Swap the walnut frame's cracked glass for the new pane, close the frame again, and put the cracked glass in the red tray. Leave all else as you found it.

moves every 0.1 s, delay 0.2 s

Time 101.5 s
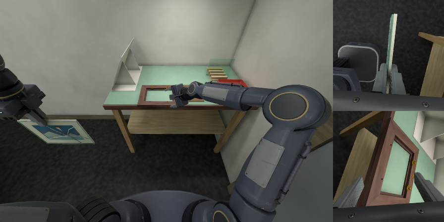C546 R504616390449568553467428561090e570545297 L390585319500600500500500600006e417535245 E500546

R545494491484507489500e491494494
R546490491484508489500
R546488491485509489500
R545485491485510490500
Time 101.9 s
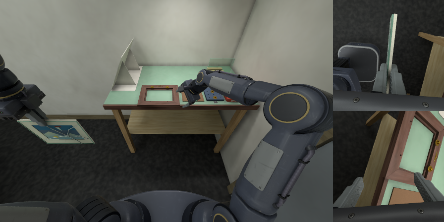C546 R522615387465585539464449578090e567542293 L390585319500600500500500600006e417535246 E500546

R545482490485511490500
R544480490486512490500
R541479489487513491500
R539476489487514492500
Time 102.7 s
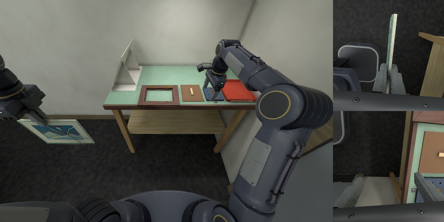C546 R556598379496600508488491599090e564543295 L390585319500600500500500600006e417535245 E500546

hold
R501500499
R500500500500500500500
hold
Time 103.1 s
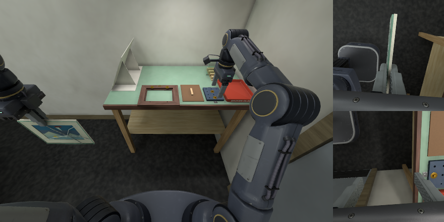C546 R563592377500600500499500600090e563545299 L390585318500600500500500600006e417535245 E500546

hold
B504499500
B511496500
R501500500 B520493500
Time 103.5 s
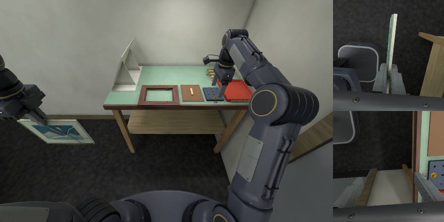C546 R563592377500600500499500600090e563545299 L390585318500600500500500600006e417535245 E500546

B529490500
B537487499
B544485499
B550483499
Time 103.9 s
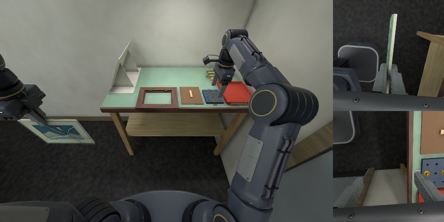C546 R563592377500600500499500600090e563545298 L390585319500600500500500600006e417535244 E500546

B557480500
B562478500
B565478499
B568477499
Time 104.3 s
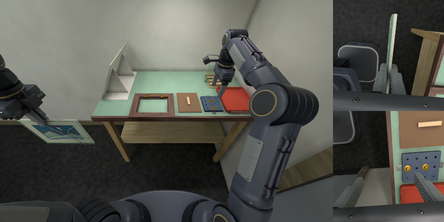C546 R563592377500600500499500600090e562545297 L390585319500600500500500600006e416535243 E500546

B570476499
B572475500
B570476499
B570476499
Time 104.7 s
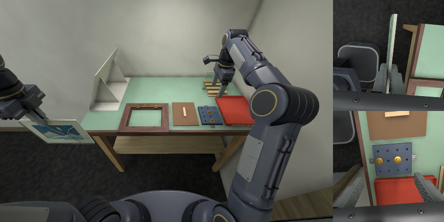C546 R563592377500600500499500600090e562545296 L390585319500600500500500600006e416535242 E500546

B567477499
B563478500
B557480499
B553482499
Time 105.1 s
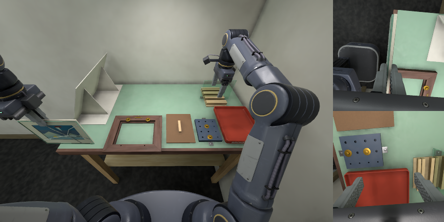C546 R563592377500600500499500600090e562545296 L390585318500600500500500600006e416535242 E500546

B546484499
B538487500
B531489500
B522492500
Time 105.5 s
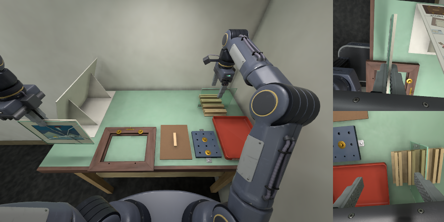C546 R563592377500600500499500600090e563545296 L390585318500600500500500600006e416535243 E500546

B514495500
hold
hold
hold
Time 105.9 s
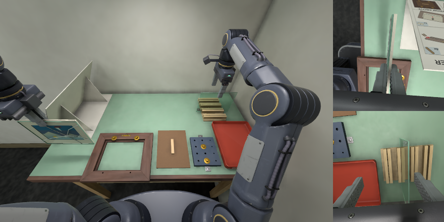C546 R563592377500600500499500600090e563545298 L389585318500600500500500600006e416535244 E500546

L501499499
hold
hold
hold
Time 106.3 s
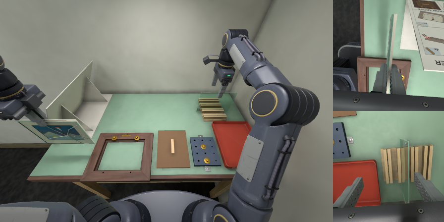C546 R563592377500600500499500600090e563545299 L390585318500600500500500600006e417535245 E500546

R515507513500500500460 L501499499
R528516527500500500460
R530522529500501500460 L501499500
R522521520500501500460
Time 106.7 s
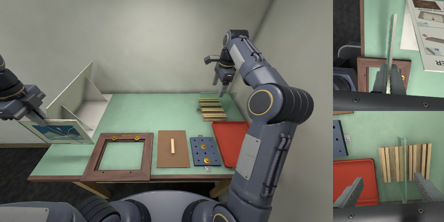C546 R566594381500600500499500600089e564547302 L390585319500600500500500600006e417535246 E500546

R513519510501500500463
R505517503
R501515500
R501513499
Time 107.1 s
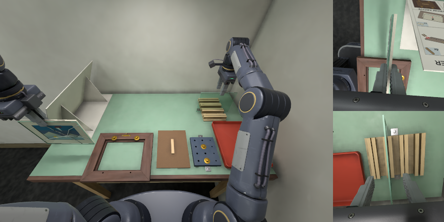C546 R574603388500600500499500600050e566556311 L390585318500600500500500600006e417535245 E500546

R501508499
hold
hold
hold
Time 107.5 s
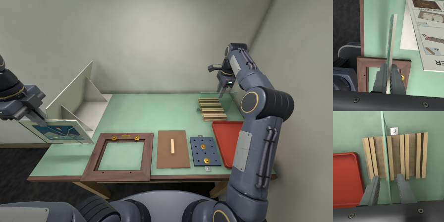C546 R574607388500600500499500600030e566555310 L390585318500600500500500600006e417535245 E500546

hold
hold
R500500499500500500470
hold
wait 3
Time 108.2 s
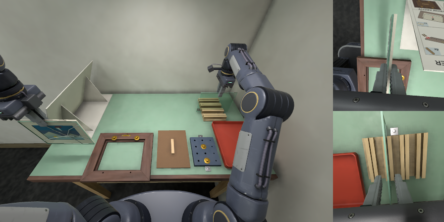C546 R574607388500600500499500600015e566555310 L390585318500600500500500600006e417535245 E500546

hold
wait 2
R501493499
R501488499
R500484498
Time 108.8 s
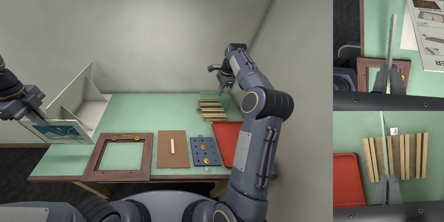C546 R574607388500600500499500600002e566555310 L390585318500600500500500600006e417535245 E500546

R500483498
R500480498
R501480497
R501480491
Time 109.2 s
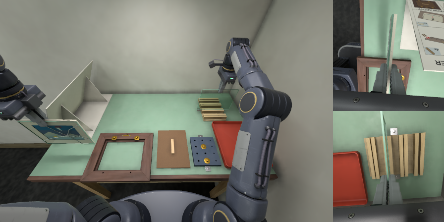C546 R574601388500600500499500600002e566556311 L390585318500600500500500600006e417535245 E500546

R501481482
R502484470
R502488460
R502492453
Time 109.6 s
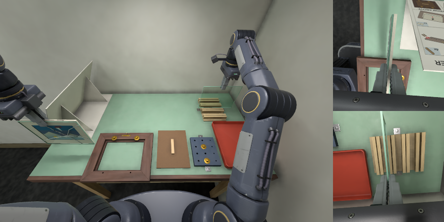C546 R574594383500600500499500600002e566554309 L390585318500600500500500600006e417535245 E500546

R502494452499501500500
R502497468
hold
hold
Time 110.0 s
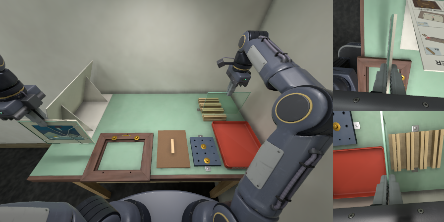C546 R575591366500600500500500600002e570541290 L390585318500600500500500600006e417535245 E500546

hold
hold
R500498498
B496501500
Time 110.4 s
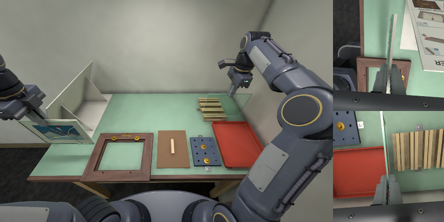C546 R575591365500600499500501600002e570540287 L390585318500600500500500600006e417535245 E500546

B489504500
B480507500
R499497497501500500500 B472510500
B463513501
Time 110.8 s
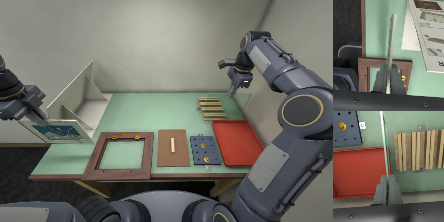C546 R575591364500600499500501600002e570540287 L389585318500600500500500600006e417535245 E500546

R500498498 B456516501
B449518501
B444520500
B440522501
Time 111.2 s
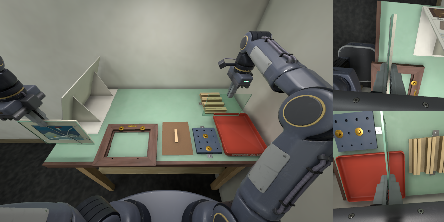C546 R575591364500600500500500600002e571539289 L390585318500600500500500600006e417535247 E500546

B436523501
B433524501
B430525500
B431524501
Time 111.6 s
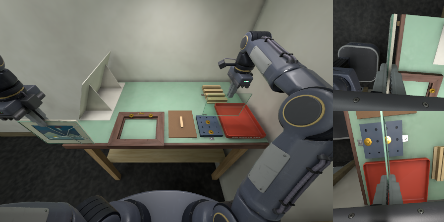C546 R575591365500600500500500600002e572539290 L390585318500600500500500600006e418535248 E500546

B430524501
B432524501
B433524500
B438522501
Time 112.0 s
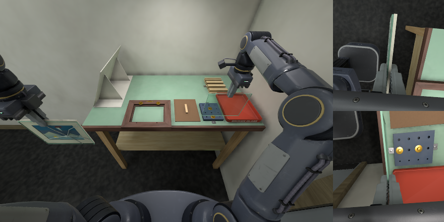C546 R575591365500600500500500600002e571540290 L390585318500600500500500600006e418535249 E500546

B442521501
B447519501
B454517500
B460514500
